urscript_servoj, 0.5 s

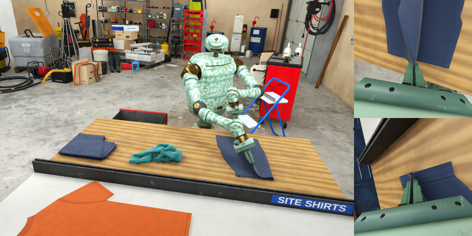R joints 58 22 -36 49 55 -61 79, 718 -301 909, 61 8 -79, -61 -58 -54, 4. L joints 71 -5 -84 92 109 -140 97, 385 -65 961, 19 17 -97, -73 -64 -26, 3. Torso joints 373. Base. Camera 1452 -1382 1697, -73 55 -40, 59 81 3
servoj([1.0102, 0.3859, -0.6261, 0.8467, 0.9671, -1.0659, 1.3772]) # right
rq_move(246) # right
servoj([1.2475, -0.0803, -1.4611, 1.6141, 1.9075, -2.4437, 1.6860]) # left
rq_move(247) # left
set_torso([0.373])
set_base([0.000, 0.000, 0.0000])

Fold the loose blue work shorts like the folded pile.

servoj([0.9508, 0.4237, -0.6108, 0.8990, 0.9767, -1.0193, 1.3585]) # right
rq_move(255) # right
servoj([1.2016, -0.1472, -1.5268, 1.5637, 1.8334, -2.4156, 1.7312]) # left
rq_move(255) # left
set_base([0.000, 0.000, 0.0001])
